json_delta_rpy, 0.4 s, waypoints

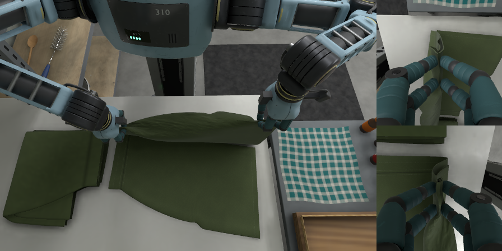R 340 -91 146, -25 -3 -97, -96 -11 25, 2, tips 18 -10 130, 19 8 132, -19 8 132, -19 -9 131. L 321 319 247, 0 -1 -100, 99 12 0, 0, tips 18 7 132, 19 -9 132, -19 -8 132, -19 9 132. Base. Camera 598 148 790, -41 -5 -91, -10 99 0

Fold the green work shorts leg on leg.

{"right": {"position": {"x": -0.4, "y": -0.3, "z": 0.0}, "rotation": {"roll": 0.0, "pitch": 0.1, "yaw": 0.1}, "grip": 0.00, "thumb": {"thumb_x": 0.2, "thumb_y": 28.6, "thumb_z": -17.9}, "index": {"index_x": 0.0, "index_y": -42.8, "index_z": -35.9}, "middle": {"middle_x": 0.0, "middle_y": -40.7, "middle_z": -34.6}, "ring": {"ring_x": 0.0, "ring_y": 41.0, "ring_z": -33.4}}, "left": {"position": {"x": -0.4, "y": 0.4, "z": 0.0}, "rotation": {"roll": 0.0, "pitch": 0.1, "yaw": 0.0}, "thumb": {"thumb_x": 0.8, "thumb_y": -31.5, "thumb_z": -20.8}, "index": {"index_x": 0.0, "index_y": 42.3, "index_z": -34.7}, "middle": {"middle_x": 0.0, "middle_y": 42.3, "middle_z": -35.6}, "ring": {"ring_x": 0.0, "ring_y": -41.6, "ring_z": -33.8}}}
